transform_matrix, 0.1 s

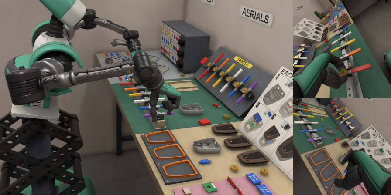R 397 -501 173, 0 0 -100, 91 42 0, 32, tips 15 14 125, 15 79 125, 7 44 74, -10 40 66, -21 39 59. L 464 53 72, 0 1 -100, -25 97 1, 16, tips 15 -32 124, 23 -64 125, 5 -63 124, -10 -42 56, -22 -42 51. Base. Camera 65 -1384 670, 27 86 -42, 96 -28 4
right matrix: -0.423 0.906 0.002 0.397 0.906 0.423 0.001 -0.501 0.000 0.002 -1.000 0.173; gripper: 0.032; thumb: 0.015 0.014 0.125; index: 0.015 0.079 0.125; middle: 0.007 0.044 0.074; ring: -0.010 0.040 0.066; little: -0.021 0.039 0.059
left matrix: -0.969 -0.247 -0.001 0.464 -0.247 0.969 0.007 0.053 -0.001 0.007 -1.000 0.072; gripper: 0.016; thumb: 0.015 -0.032 0.124; index: 0.023 -0.064 0.125; middle: 0.005 -0.063 0.124; ring: -0.010 -0.042 0.056; little: -0.022 -0.042 0.051
base: 0.000 0.000 0.000

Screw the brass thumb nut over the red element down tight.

right matrix: -0.423 0.906 0.002 0.397 0.906 0.423 0.002 -0.502 0.001 0.002 -1.000 0.173; thumb: 0.016 0.015 0.124; index: 0.015 0.079 0.126
left matrix: -0.977 0.214 0.002 0.464 0.214 0.977 0.007 0.051 0.000 0.008 -1.000 0.072; gripper: 0.002; thumb: 0.018 -0.061 0.111; index: 0.021 -0.049 0.119; middle: 0.005 -0.051 0.119
